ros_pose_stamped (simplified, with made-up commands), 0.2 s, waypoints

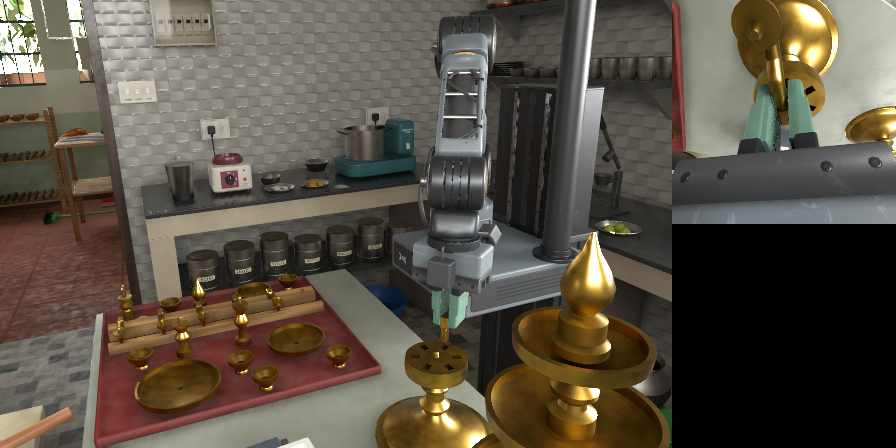R 346 388 179, 2 1 -100, -57 82 -1, 11. Base. Camera 727 946 528, -34 -89 -31, -93 37 -3
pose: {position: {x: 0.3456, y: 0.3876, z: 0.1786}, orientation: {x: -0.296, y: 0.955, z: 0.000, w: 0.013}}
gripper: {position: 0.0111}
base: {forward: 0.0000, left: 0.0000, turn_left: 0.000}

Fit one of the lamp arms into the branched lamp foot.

pose: {position: {x: 0.3452, y: 0.3859, z: 0.1661}, orientation: {x: -0.290, y: 0.957, z: 0.001, w: 0.013}}
gripper: {position: 0.0000}
